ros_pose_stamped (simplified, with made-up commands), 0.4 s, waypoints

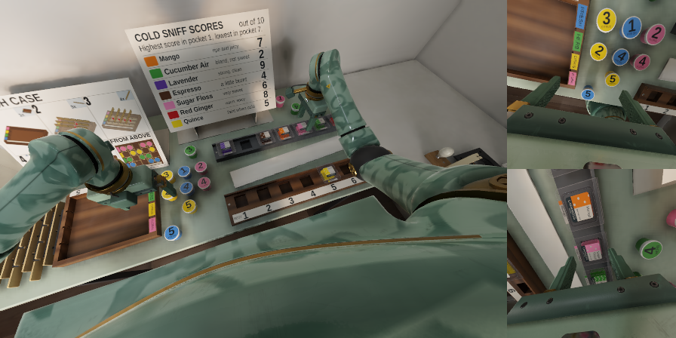R 515 -350 78, 0 0 -100, 100 0 0, 60. L 342 201 142, 0 0 -100, 0 -100 0, 110. Base. Camera 128 -19 573, 44 -14 -89, -30 -95 0
right_pose: {position: {x: 0.5151, y: -0.3502, z: 0.0785}, orientation: {x: -0.707, y: -0.707, z: 0.000, w: 0.000}}
right_gripper: {position: 0.0599}
left_pose: {position: {x: 0.3417, y: 0.2007, z: 0.1421}, orientation: {x: 1.000, y: 0.000, z: 0.001, w: 0.002}}
left_gripper: {position: 0.1100}
base: {forward: 0.0000, left: 0.0000, turn_left: 0.000}

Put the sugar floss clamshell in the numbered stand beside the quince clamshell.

right_pose: {position: {x: 0.5158, y: -0.3495, z: 0.0560}, orientation: {x: -0.707, y: -0.707, z: 0.000, w: -0.001}}
left_pose: {position: {x: 0.3416, y: 0.2009, z: 0.1420}, orientation: {x: 1.000, y: 0.000, z: 0.001, w: 0.002}}
base: {forward: 0.0000, left: 0.0001, turn_left: 0.000}
